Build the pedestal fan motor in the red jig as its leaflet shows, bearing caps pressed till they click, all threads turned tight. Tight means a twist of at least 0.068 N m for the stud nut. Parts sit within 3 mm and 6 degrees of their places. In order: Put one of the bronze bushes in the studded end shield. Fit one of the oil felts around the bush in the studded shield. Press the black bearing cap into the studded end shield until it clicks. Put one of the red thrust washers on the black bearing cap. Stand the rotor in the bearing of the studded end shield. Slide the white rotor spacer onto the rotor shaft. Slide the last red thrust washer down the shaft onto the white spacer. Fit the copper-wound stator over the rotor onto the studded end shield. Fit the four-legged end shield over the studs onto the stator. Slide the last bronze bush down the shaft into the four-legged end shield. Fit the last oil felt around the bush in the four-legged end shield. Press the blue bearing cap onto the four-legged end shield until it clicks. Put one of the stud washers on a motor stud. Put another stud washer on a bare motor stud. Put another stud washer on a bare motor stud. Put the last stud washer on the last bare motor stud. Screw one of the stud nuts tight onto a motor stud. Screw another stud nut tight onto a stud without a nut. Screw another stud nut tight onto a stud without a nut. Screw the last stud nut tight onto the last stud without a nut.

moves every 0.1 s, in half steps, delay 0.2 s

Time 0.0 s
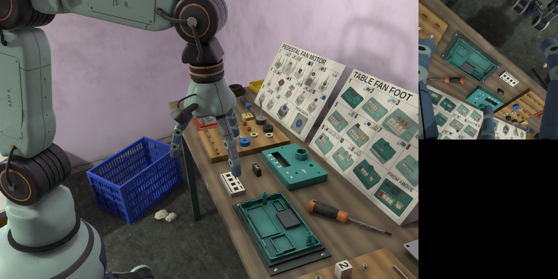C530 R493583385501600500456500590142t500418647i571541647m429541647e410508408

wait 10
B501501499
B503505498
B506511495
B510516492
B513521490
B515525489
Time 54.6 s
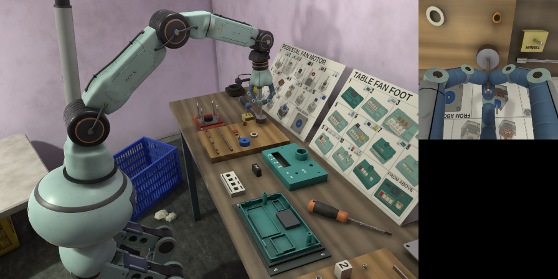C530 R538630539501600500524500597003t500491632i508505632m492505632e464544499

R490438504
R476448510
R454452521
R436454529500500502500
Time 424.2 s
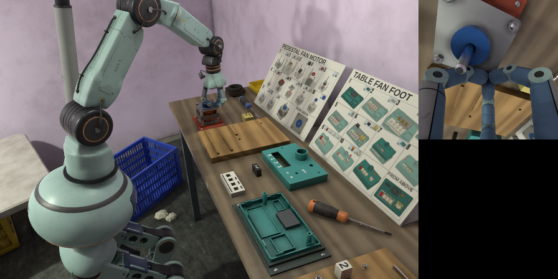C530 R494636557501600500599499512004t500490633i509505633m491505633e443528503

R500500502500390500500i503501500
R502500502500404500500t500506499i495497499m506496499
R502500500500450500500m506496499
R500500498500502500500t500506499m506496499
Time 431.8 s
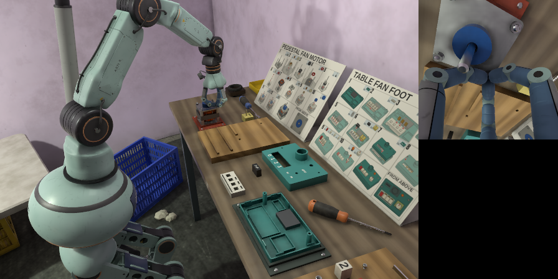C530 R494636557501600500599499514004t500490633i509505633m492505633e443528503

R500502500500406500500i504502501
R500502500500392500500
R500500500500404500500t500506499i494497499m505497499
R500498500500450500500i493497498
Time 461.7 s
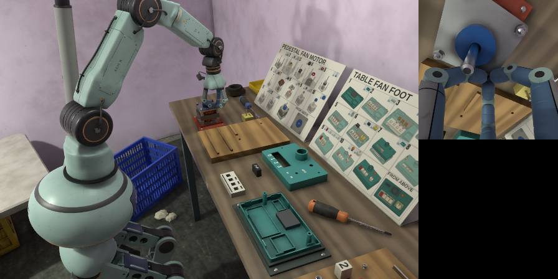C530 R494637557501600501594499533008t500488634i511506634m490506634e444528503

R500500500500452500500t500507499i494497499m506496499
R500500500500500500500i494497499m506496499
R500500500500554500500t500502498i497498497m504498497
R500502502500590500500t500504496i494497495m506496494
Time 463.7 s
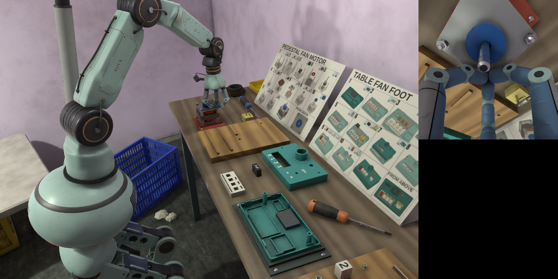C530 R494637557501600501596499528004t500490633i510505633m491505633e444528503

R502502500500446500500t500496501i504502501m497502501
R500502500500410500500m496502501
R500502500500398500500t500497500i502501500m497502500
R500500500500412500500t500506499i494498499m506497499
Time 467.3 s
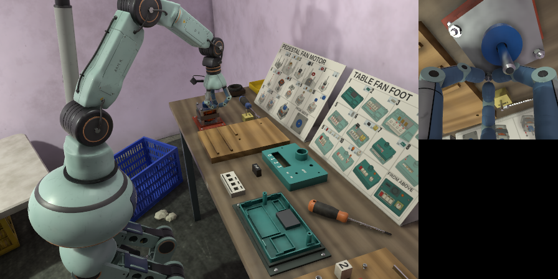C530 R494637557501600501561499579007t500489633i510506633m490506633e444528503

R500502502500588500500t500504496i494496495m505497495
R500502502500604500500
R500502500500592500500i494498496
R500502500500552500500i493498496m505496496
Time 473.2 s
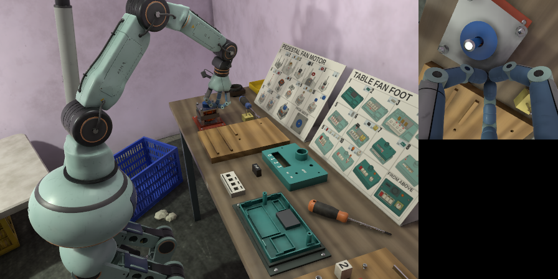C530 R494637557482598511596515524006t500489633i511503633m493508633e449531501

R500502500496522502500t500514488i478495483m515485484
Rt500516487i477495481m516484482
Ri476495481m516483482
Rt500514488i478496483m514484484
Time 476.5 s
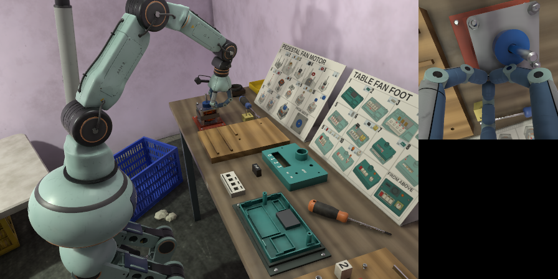C530 R494637558482598512545498589005t500490633i509505633m491506633e449531501

hold
Rt500510493i486492488m514491488
Rt500511493i485491487m515491487
R500500500498504500500
R500500500498508502500t500512492i484491486m516490486
R500502500498514502500i483490484m516490485
R500502500496520502500
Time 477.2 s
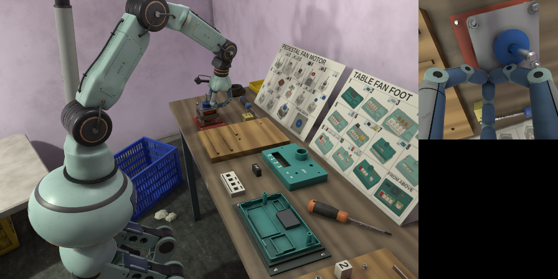C530 R494637557482598511546498589004t500490633i509505633m491506633e449531502

R500500500494526502500t500513491i481490483m517489484
R500500500494532504500
R500502500494538504500t500514490i480490482m518488483
R500502500492542504500t500514489i479489481m518487482
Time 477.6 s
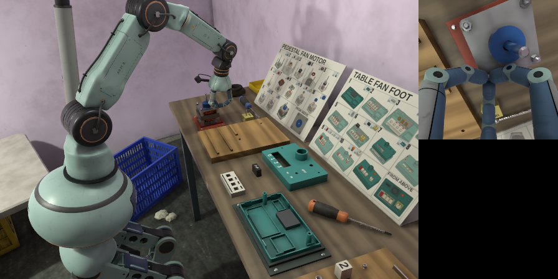C530 R494637557482598511561502579004t500490633i509505633m492506633e449531502

R500502500492544506500t500515488i479489479m519487481
R500502500492542506500
R500502500494530504500
R500502502496520502500i477489479
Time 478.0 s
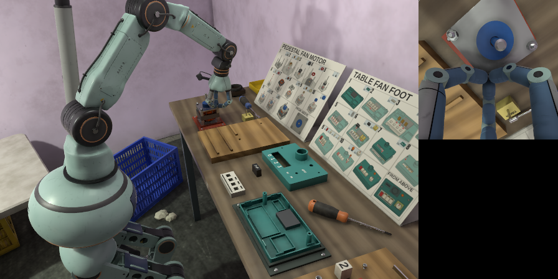C530 R494637557482598511580508559004t500490633i510505633m492506633e449531501

R500502502496516502500
R500500500500496500500
hold
hold
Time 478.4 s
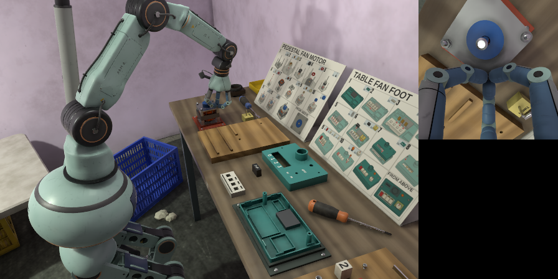C530 R494637557482598511589512544004t500490633i510504633m492506633e449531502

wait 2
Rt500511492i484493487m513491488
R500498500t500503498i496498497m504498497
Rt500498500i501501500m499501500
R500494500t500499500
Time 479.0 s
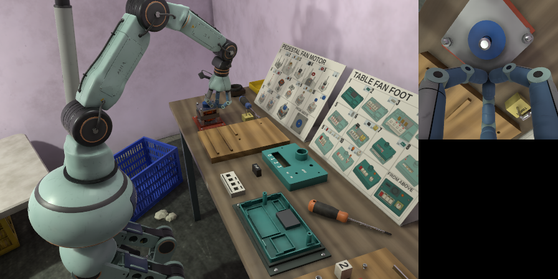C530 R494637557482598511587511548004t500490633i509505633m492506633e449531502

R500482500t500497500i503502500m497501500
R500470500500496498500t500492500i507504500m493504500
R498462500500486496500t500482500i516509500m483509500
R494458502500476494500t500479504i522513508m477513508
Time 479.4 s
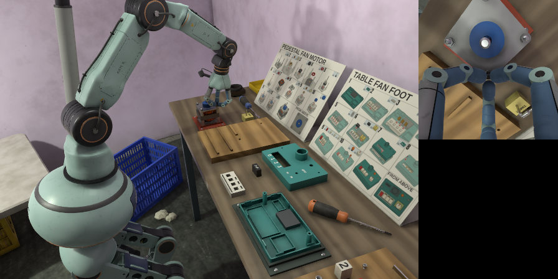C530 R494634557482598511587511548008t500488633i511506633m490506633e449531501

R488456502500468492500t500481507
R482454502498466490500m489506506
R476456504498464490500t500495503
R470458506498464490500t500498501i501501500
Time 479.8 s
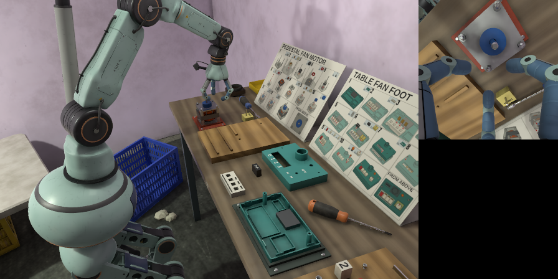C530 R492624558486599507574506567059t500463640i533519641m468519640e443525499

R464462505498464490500t500498501
R460468505498466492500t500500499
R458474505498466492500t500501499
R458478505498466490500t500499500
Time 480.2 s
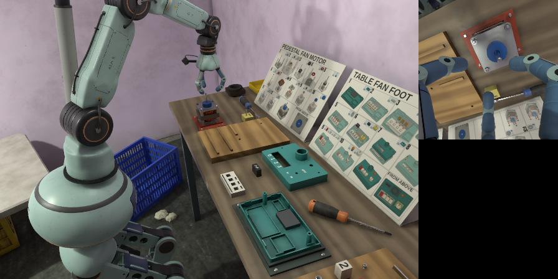C530 R485616559492600503556502583062t500461641i534519641m467520641e437521497

R458482507500468492500t500499501
R460488505500470494500
R472496504498478494500
R482502504498488496500
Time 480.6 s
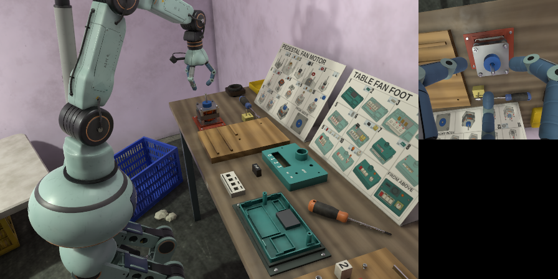C530 R475611560499600501531499595062t500461641i534519641m467520641e429516493

R492502502500494500500
R498500500
R500500498500500500500
R500500500
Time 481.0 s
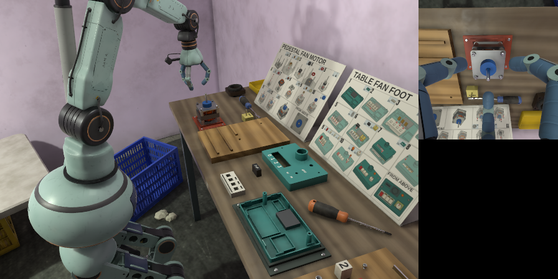C530 R473612560500600501525499597062t500461641i534519641m467520641e428516493

hold
hold
hold
hold
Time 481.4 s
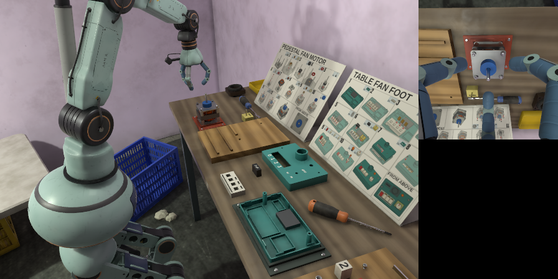C530 R473612560500600501525499597062t500461641i534519641m467520641e428516493

hold
hold
hold
hold
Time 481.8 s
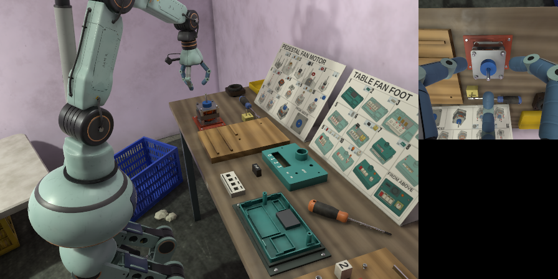C530 R473612560500600501525499597062t500461641i534519641m467520641e428516493

hold
hold
hold
hold
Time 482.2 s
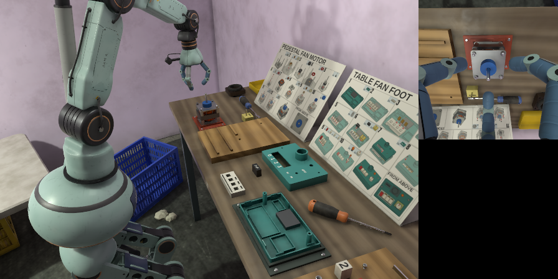C530 R473612560500600501525499597062t500461641i534519641m467520641e428516493

done
